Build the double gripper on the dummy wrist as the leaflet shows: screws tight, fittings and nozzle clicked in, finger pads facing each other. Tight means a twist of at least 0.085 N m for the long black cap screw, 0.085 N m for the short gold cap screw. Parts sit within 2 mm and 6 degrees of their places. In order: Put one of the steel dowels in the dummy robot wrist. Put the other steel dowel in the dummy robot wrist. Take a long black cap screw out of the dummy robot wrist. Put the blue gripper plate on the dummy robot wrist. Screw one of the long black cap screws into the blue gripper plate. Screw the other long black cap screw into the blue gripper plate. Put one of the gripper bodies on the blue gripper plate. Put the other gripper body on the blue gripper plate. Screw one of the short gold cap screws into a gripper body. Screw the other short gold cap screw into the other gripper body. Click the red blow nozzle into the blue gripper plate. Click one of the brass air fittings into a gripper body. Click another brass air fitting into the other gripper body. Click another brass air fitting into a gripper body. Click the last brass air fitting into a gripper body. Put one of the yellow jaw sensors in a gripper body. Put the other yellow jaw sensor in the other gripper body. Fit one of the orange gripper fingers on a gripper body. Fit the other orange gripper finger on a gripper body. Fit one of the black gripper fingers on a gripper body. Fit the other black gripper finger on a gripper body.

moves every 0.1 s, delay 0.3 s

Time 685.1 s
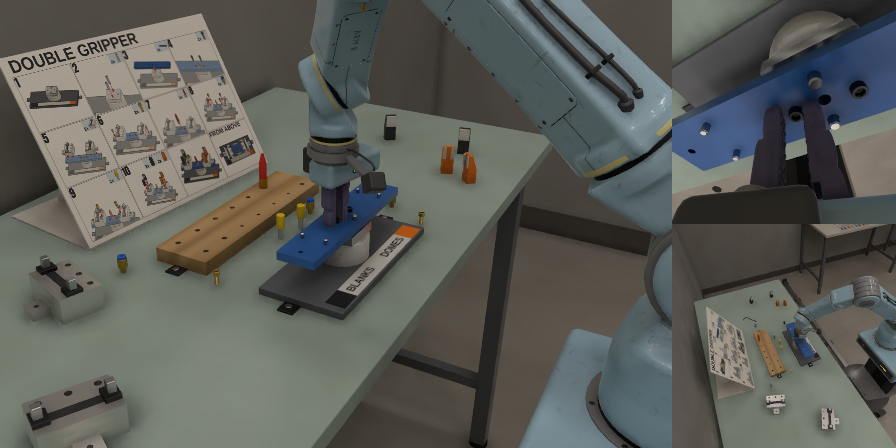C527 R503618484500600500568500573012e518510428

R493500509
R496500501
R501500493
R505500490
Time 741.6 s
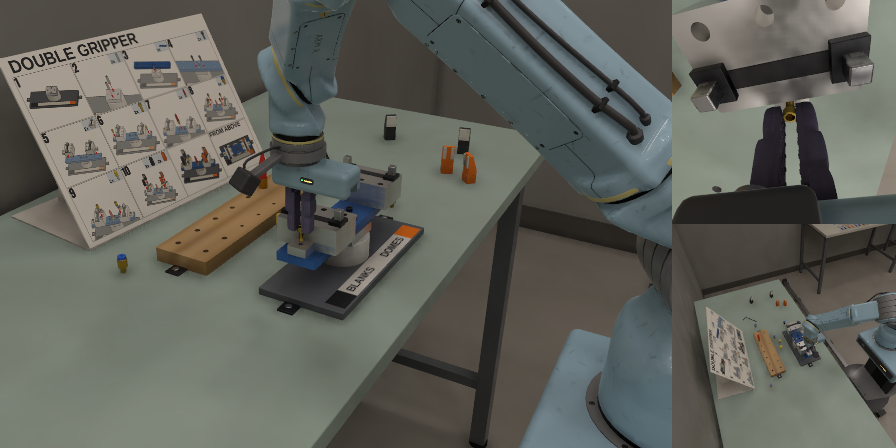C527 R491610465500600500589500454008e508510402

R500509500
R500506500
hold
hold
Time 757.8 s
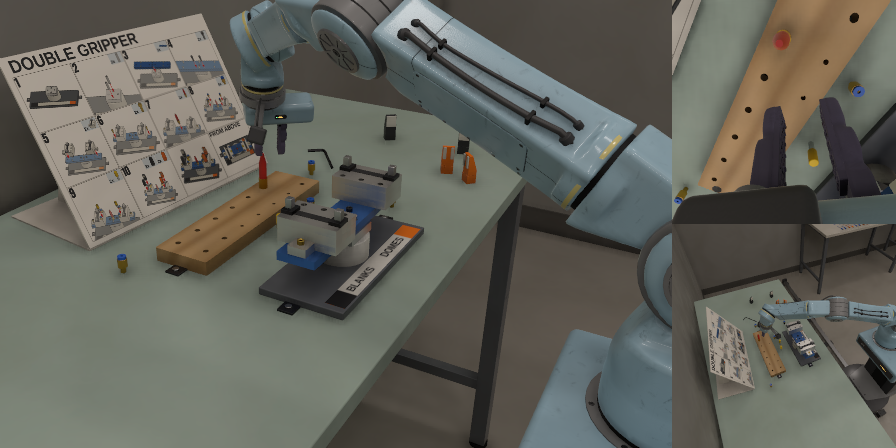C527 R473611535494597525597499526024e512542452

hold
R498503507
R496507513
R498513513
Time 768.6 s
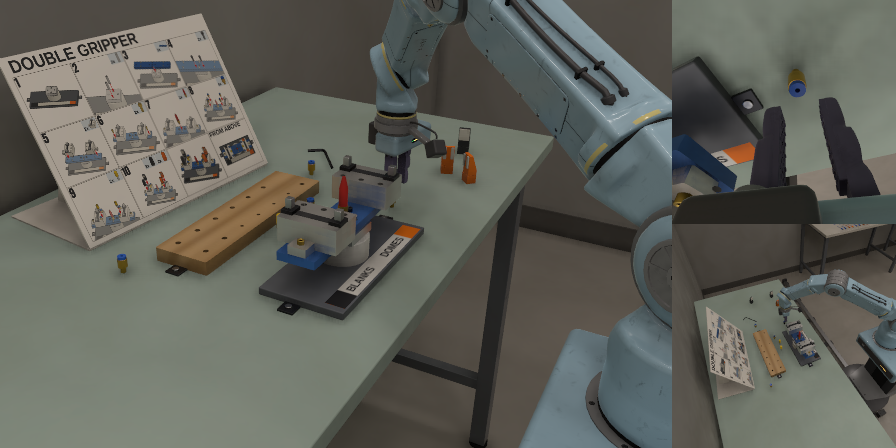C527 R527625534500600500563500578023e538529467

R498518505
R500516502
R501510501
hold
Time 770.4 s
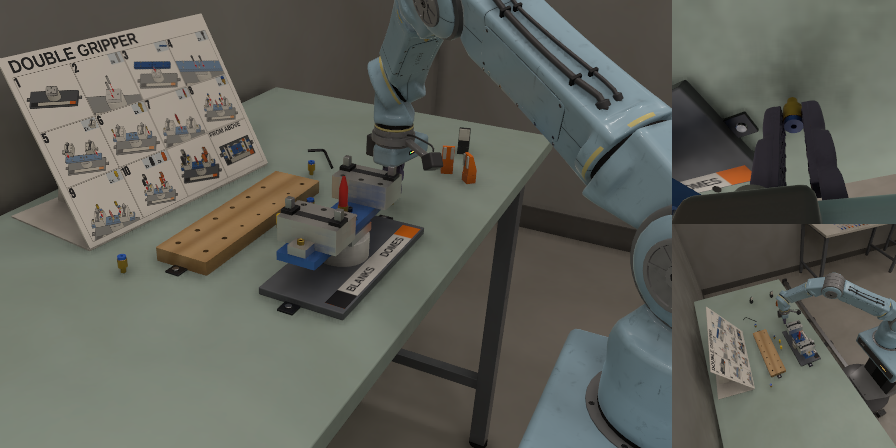C527 R526628536500600500563500578012e537532469

R489453486499512500500e493475476
R482463478499518500500
R478474473500523499500
R477482470500526499500
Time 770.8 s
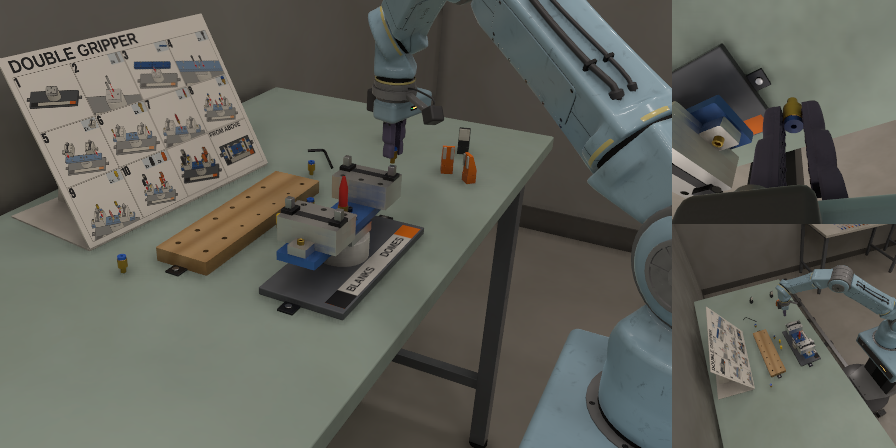C527 R524606533500600500570500571012e537520461

R476486468499527500500
R476488469499526500500
R477490470500525500500
R479501473500523500500
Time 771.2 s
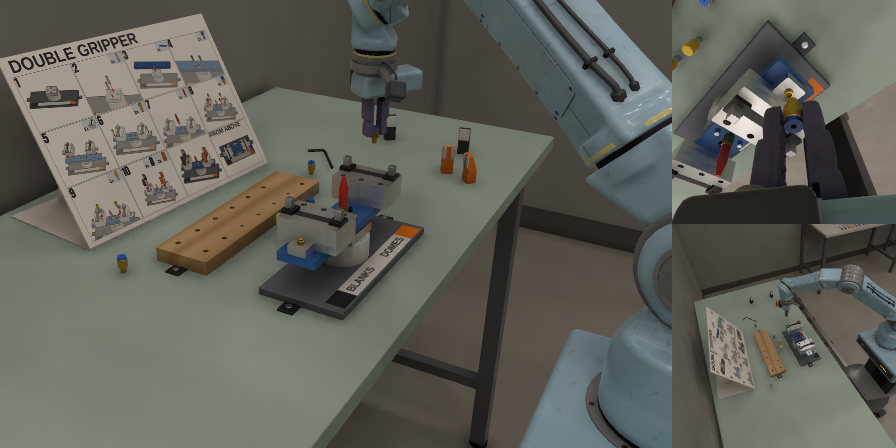C527 R514597520500600500592500540012e530513447

R484513479500518500500
R490522489499510500500
R497522497499503500500
R500515500
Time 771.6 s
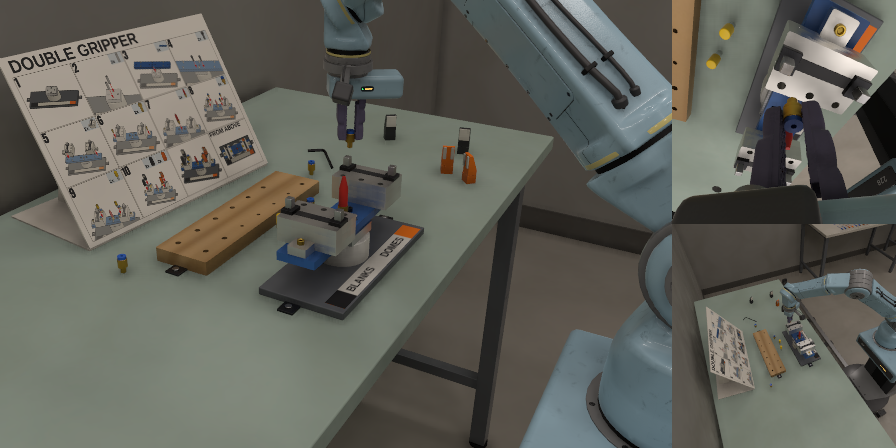C527 R505597509500600500600500506012e523511437

hold
hold
hold
R500501501
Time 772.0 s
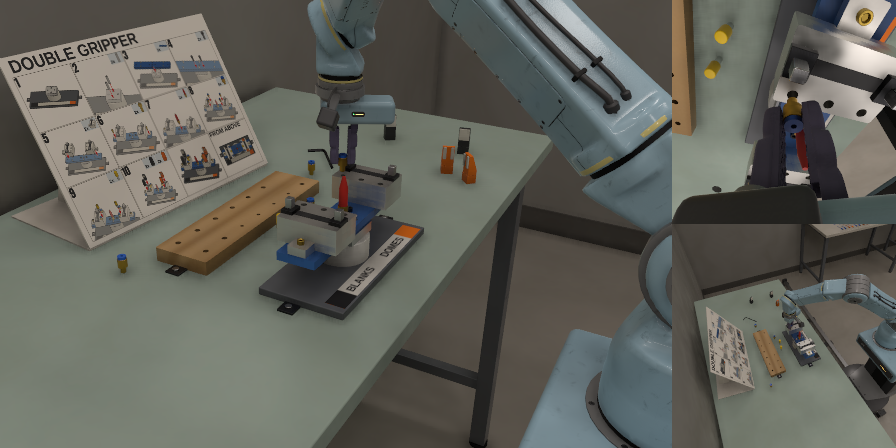C527 R504604508500600500600500504012e521514438

R500503501
R500506500
R500508500e495505499
R500505500
hold
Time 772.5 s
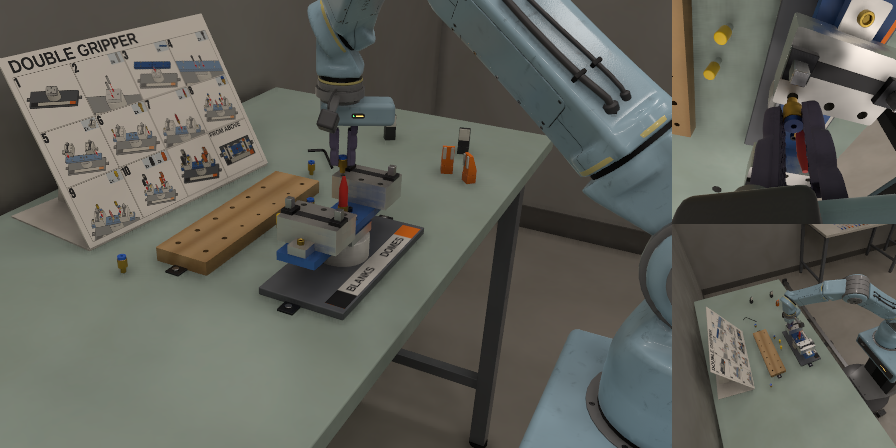C527 R504605508500600500600500504012e520515439

hold
hold
R500505500
R500509500
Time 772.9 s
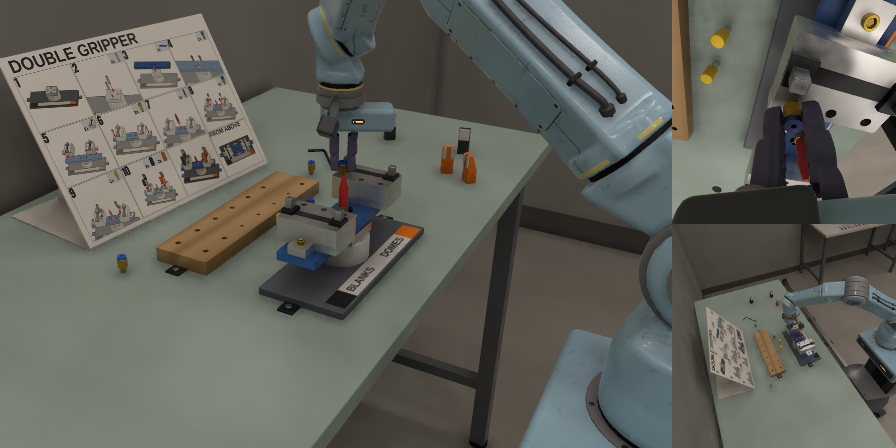C527 R504606508500600500600500504012e519516439

R500507500
R500504500
hold
hold
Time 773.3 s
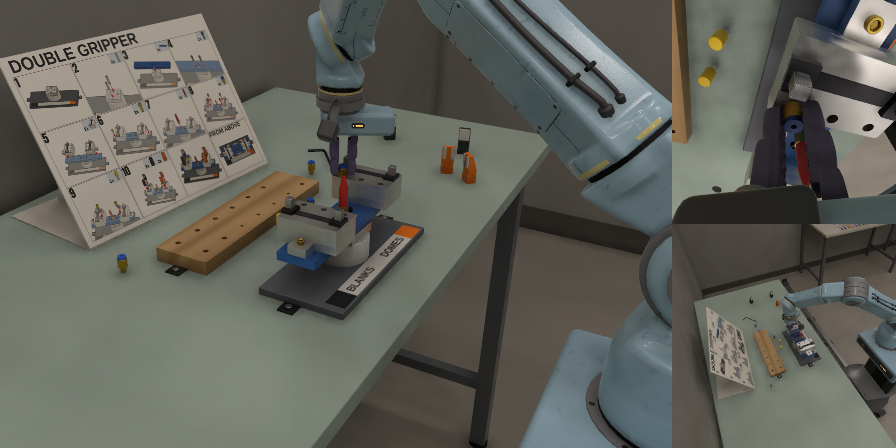C527 R504608508500600500600500504012e519516439

R500501500
R500499500
hold
hold
R500499500500500500514
R500499500500500500507
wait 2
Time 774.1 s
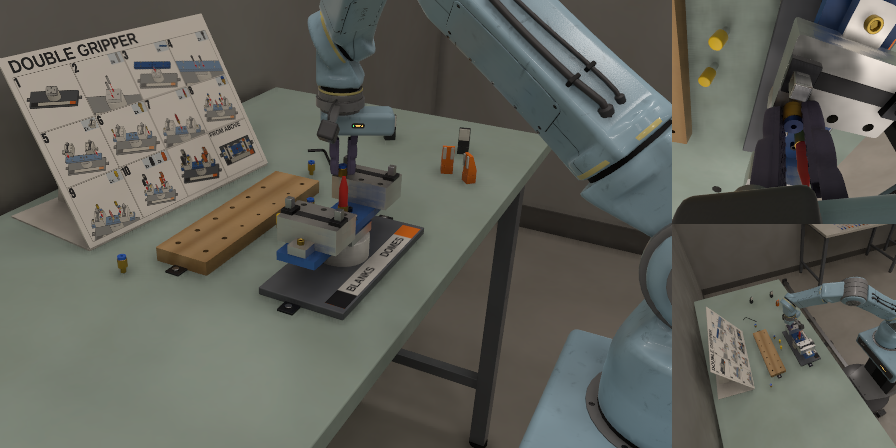C527 R504608508500600500600500504012e519516439

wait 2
R500498500
R499495500
R499486500
R498479499500499500500
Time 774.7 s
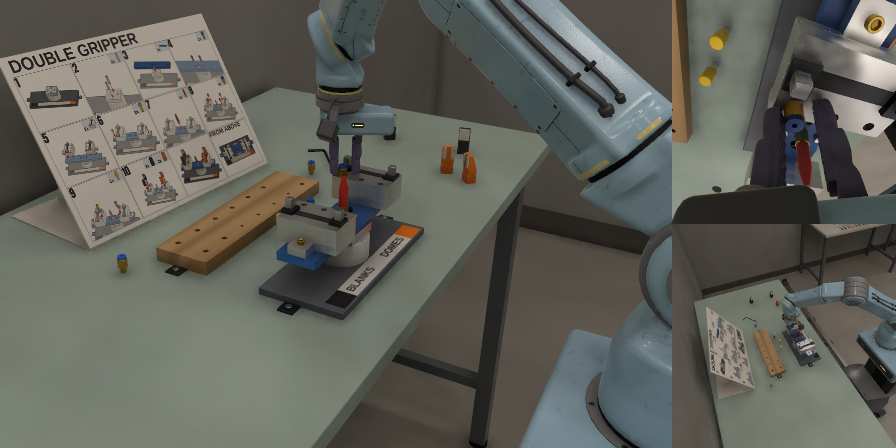C527 R504608508500600500600500504019e519516439

R488481495500493500500
R477491490500485500504
R467503487500479500500
R463511485500476500500
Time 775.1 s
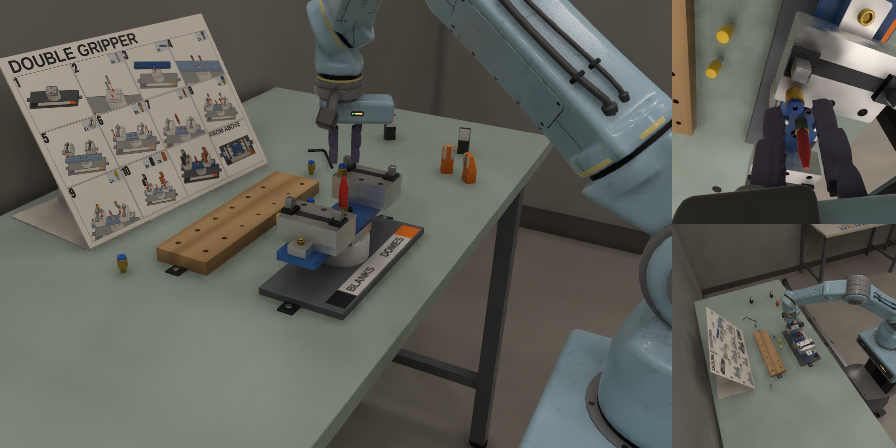C527 R503601507500600500600500506019e520513437

R459516483500475500500
R458517482500474500500
R459516482500473500500
R459516483500473500500
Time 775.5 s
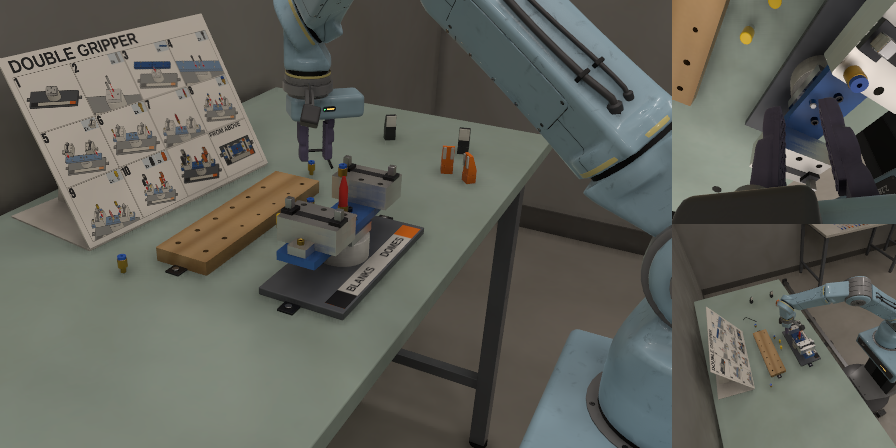C527 R491602502500600500594500533023e518515435

R460515483500474501500
R459516482500474501500
R460516483501474500500
R458516483500473500500
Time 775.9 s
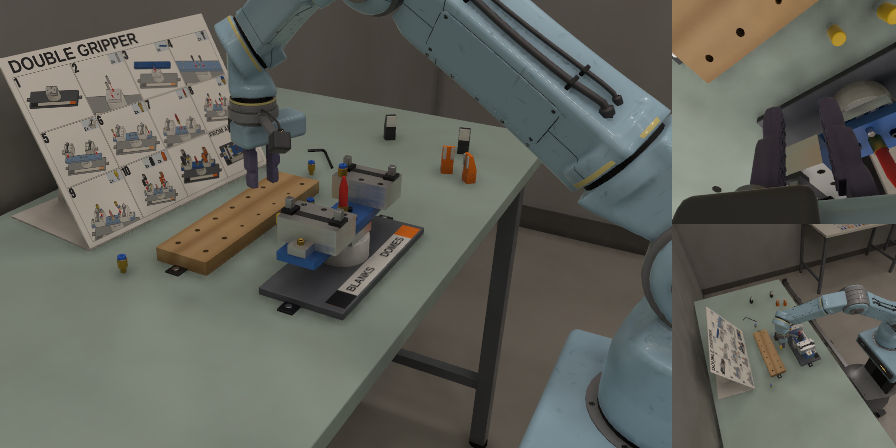C527 R470610494501600500570500571023e510523434

R459516483500474501500
R460516483500475501500
R459515482500474500500
R462515484500476500500
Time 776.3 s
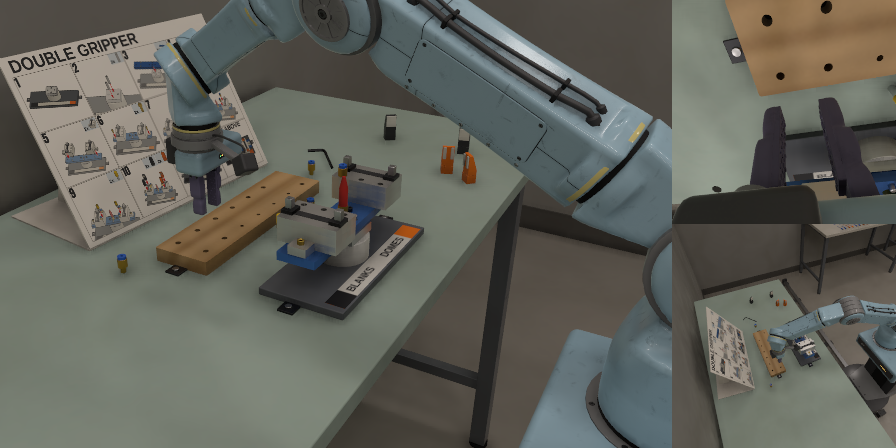C527 R452617486501600500536500593023e504534434

R470512488500481501500
R479509492500486501500
R490504496500493501500
hold
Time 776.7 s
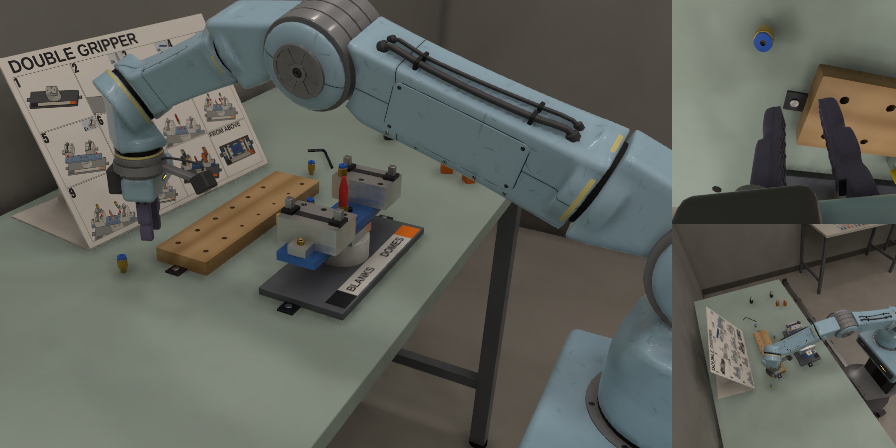C527 R435624479501600500499500600023e497549434

hold
R500500500
R499501500
R496506500
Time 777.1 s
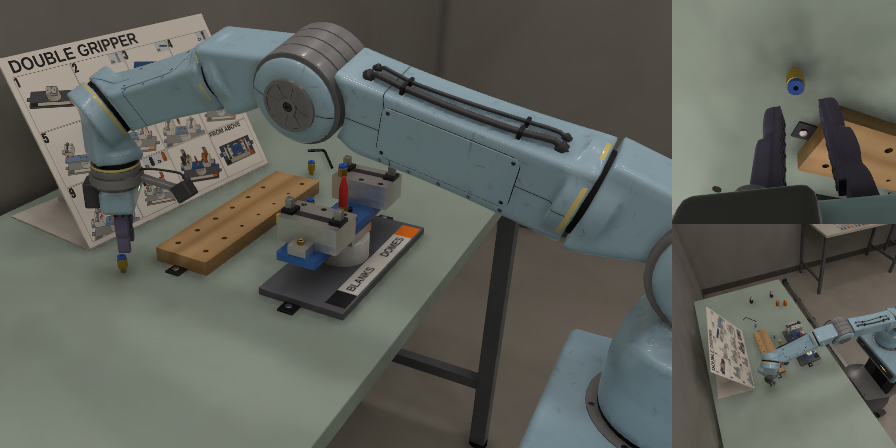C527 R431625477500600500490500599023e497552434

R493513501
R494517502
R498516502
R500510501
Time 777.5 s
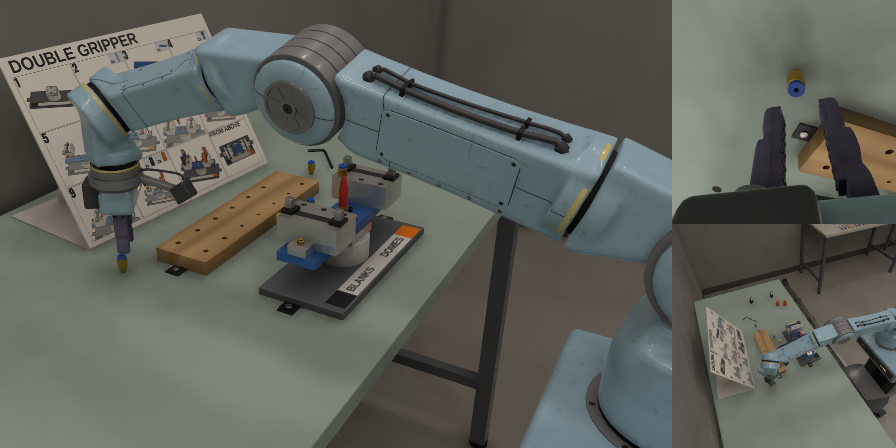C527 R429627477500600500490500599023e496557435

hold
hold
R500500500500500500477
R500500500
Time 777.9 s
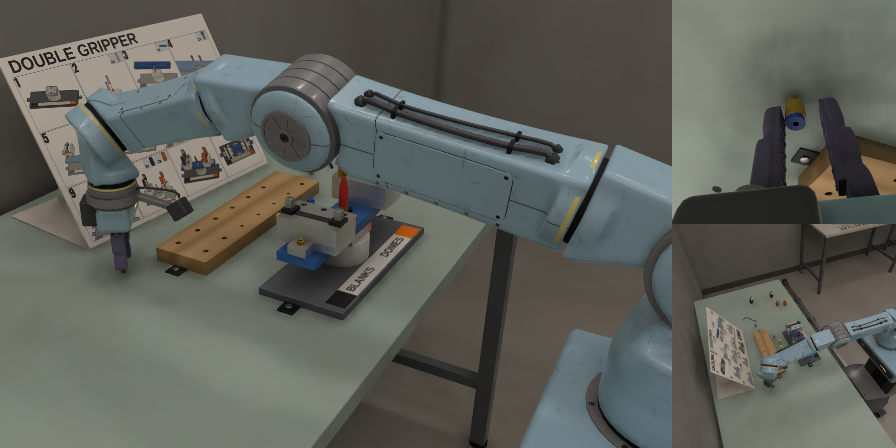C527 R428632478500600500490500599023e495561436

hold
hold
hold
hold
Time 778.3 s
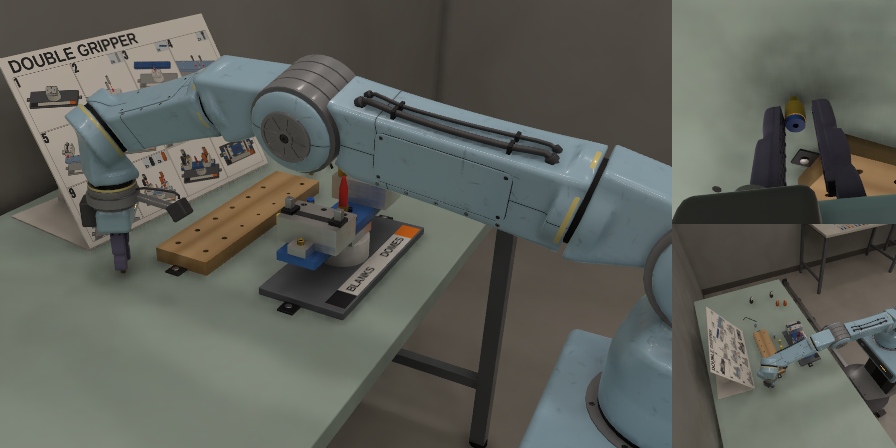C527 R428632478500600500490500599013e495561436

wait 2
R501488500
R503476500500499500500
R513474501500495500500
R524479501500492499500e511455493
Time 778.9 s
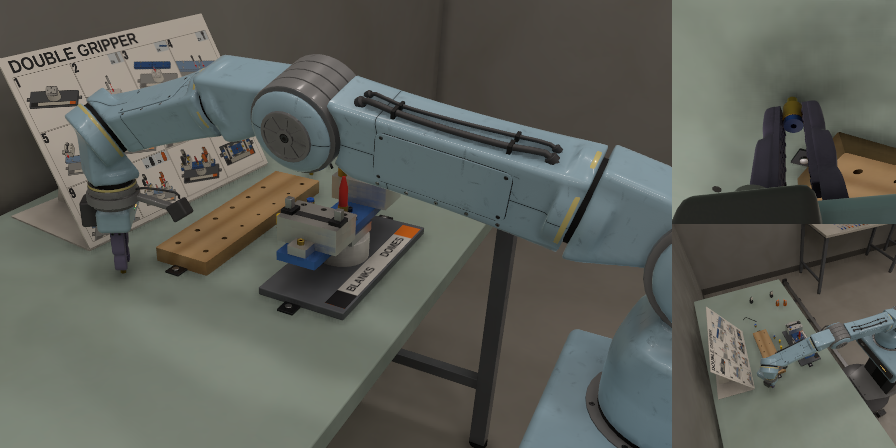C527 R429632478500600500490500599012e496560436

R531480502500490500500e513452493
R538479502500488500500e520449496
R545479502500486500500
R550477502500484500500
